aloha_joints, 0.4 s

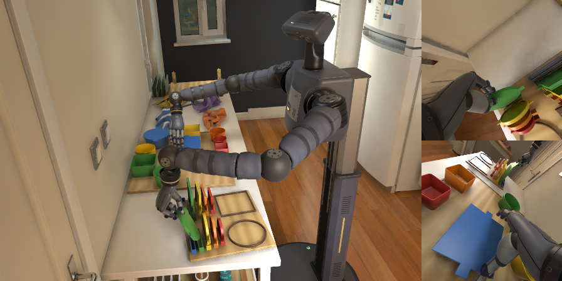R joints 63 49 -66 56 111 -79 -88, 577 -350 84, 0 0 -100, 6 100 0, 96, tips 15 -34 108, 21 127 109, 4 128 110, -13 128 107, -30 123 86. L joints 77 43 -76 67 76 -86 26, 601 322 154, -52 -2 -85, -85 -5 52, 0, tips 15 -42 124, 23 -54 125, 7 -53 125, -10 -43 56, -22 -41 51. Torso joints 782. Base. Camera 563 1279 894, -7 -89 -45, -99 11 -5
[1.346, 0.757, -1.320, 1.176, 1.334, -1.509, 0.452, 0.00, 0.015, -0.042, 0.124, 0.023, -0.054, 0.125, 0.007, -0.053, 0.125, -0.010, -0.043, 0.056, -0.022, -0.041, 0.051, 1.096, 0.854, -1.152, 0.983, 1.944, -1.383, -1.536, 1.00, 0.015, -0.034, 0.108, 0.021, 0.127, 0.109, 0.004, 0.128, 0.110, -0.013, 0.128, 0.107, -0.030, 0.123, 0.086, 0.782, 0.000, 0.000, 0.000]

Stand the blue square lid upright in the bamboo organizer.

[1.315, 0.778, -1.320, 1.218, 1.324, -1.484, 0.468, 0.00, 0.020, -0.081, 0.100, 0.019, -0.035, 0.115, 0.005, -0.031, 0.112, -0.010, -0.043, 0.056, -0.021, -0.041, 0.051, 1.059, 0.828, -1.146, 0.939, 1.937, -1.360, -1.579, 1.00, 0.015, -0.034, 0.108, 0.021, 0.127, 0.109, 0.004, 0.128, 0.110, -0.013, 0.128, 0.107, -0.030, 0.123, 0.087, 0.782, 0.000, 0.000, 0.000]
